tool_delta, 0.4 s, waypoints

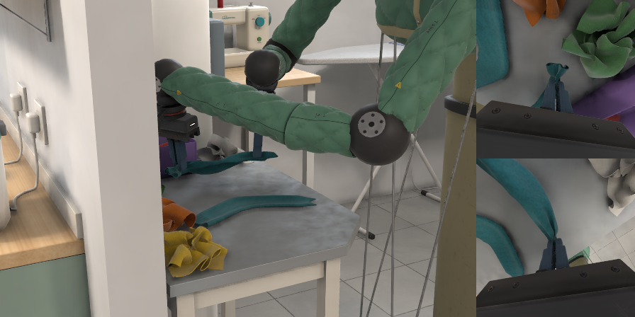R 40 483 1618, -7 100 0, 2 0 100, 4. L -144 483 1526, 8 99 11, -81 1 59, 5. Base. Camera 560, 0 30 96, 100 2 0

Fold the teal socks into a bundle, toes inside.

R462430494500500500496 L535430492500500500499 B500500500
